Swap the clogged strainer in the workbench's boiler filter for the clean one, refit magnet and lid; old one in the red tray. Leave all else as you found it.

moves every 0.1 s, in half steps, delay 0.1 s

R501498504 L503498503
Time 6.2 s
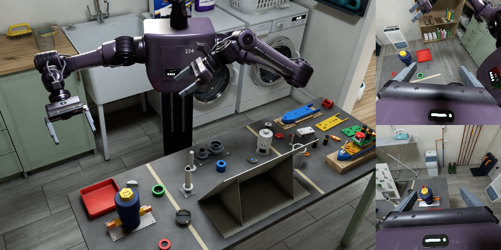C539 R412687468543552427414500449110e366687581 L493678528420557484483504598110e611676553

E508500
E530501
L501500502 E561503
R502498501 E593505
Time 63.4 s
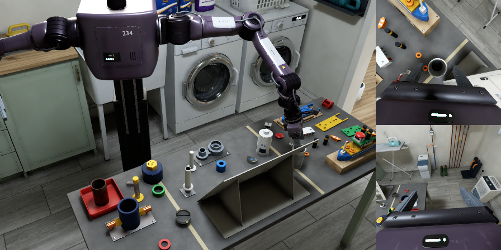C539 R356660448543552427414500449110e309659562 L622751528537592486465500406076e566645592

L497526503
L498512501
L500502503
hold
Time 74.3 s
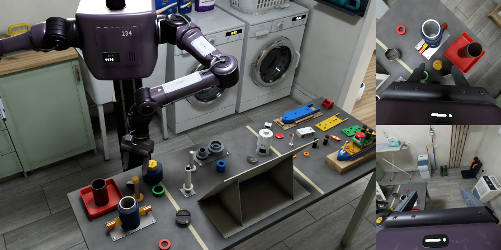C539 R355660448543552427414500449110e309659562 L454739480486593465407500537068e534651513

L503514503500500500478
L503532503
L501542502
L503544503e493516498
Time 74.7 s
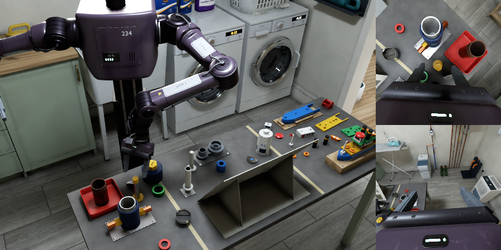C539 R355660448543552427414500449110e309659562 L454745480487593465407500537068e533654514

L503538503
L503528503
L500514503
hold
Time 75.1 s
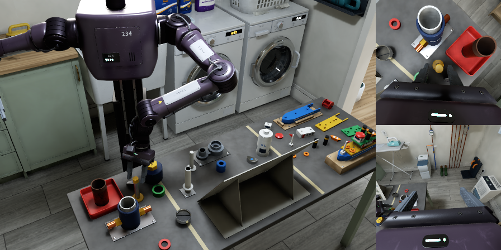C539 R355660448543552427414500449110e309659562 L454752480487593465407501537046e532656514

hold
L503498503
L503498503500500500460
L503498503500500500460
L501498502500502500460
hold
L501500502500500500460
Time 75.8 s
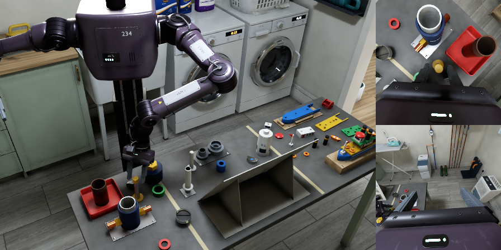C539 R355660448543552427414500449110e309659562 L454752480486593466407500538044e532656514

L501500502500500500471
hold
hold
L503496503
L503478503
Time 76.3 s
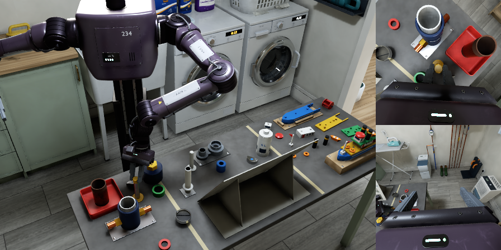C539 R355660448543552427414500449110e309659562 L454752480486593466408501538021e532656513

L501452502
L500426500498498501500
L500410503500496500500
L501402502500496500500
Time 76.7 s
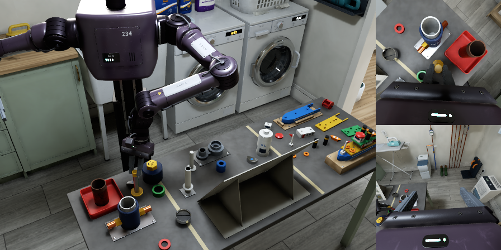C539 R355660448543552427414500449110e309659562 L454737480487593466407500537021e534650513

L500400497
L499406480500498500500e495450494
L497420459500496500500e485454489
L492450431e476472484
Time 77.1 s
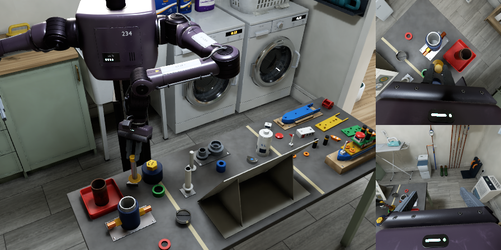C539 R355660448543552427414500449110e309659562 L454720477487593466406500535021e534642513

L489478412498496501500e470488483
L489500410
L490510417498498501500
L494512440
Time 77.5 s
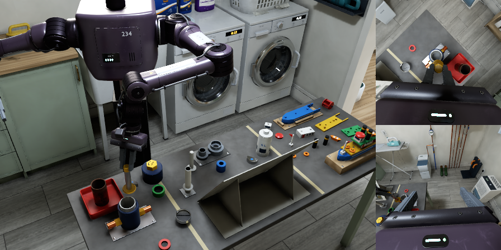C539 R355660447543552427414500449110e309659562 L450717456488593466406500533021e526639508

L498510463
L500504484
hold
hold
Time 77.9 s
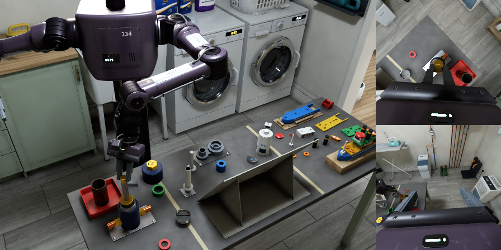C539 R355660448543552427414500449110e309659562 L450718450488593465406500533021e524640507

L503498503500498500500
hold
hold
L501508502
L501520502
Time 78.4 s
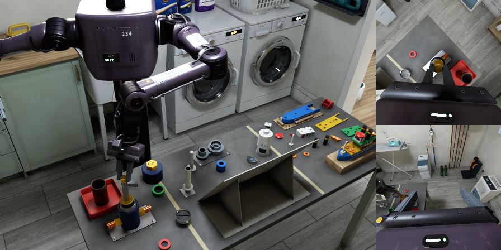C539 R355660448543552427414500449110e309659562 L450719450488593465405500532021e523640507

L503526503
L503528503
L503536503
L501544502
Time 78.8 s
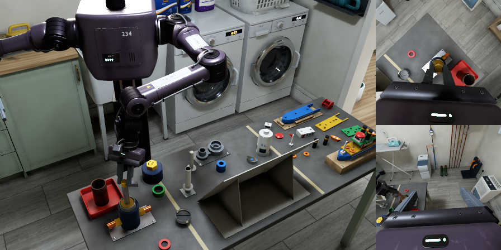C539 R355660448543552427414500449110e309659562 L450725450488593465405500532021e523644507

L503554503
L503560503
L501558504
L500548503
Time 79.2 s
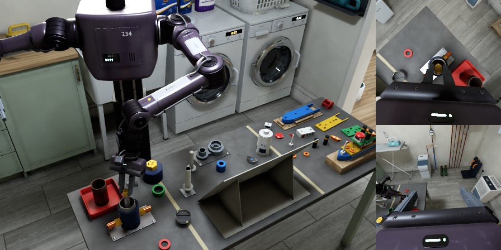C539 R355660448543552427414500449110e309659562 L450738450488593465405500532021e521650507

L503536503
L503524503
L503512503
hold
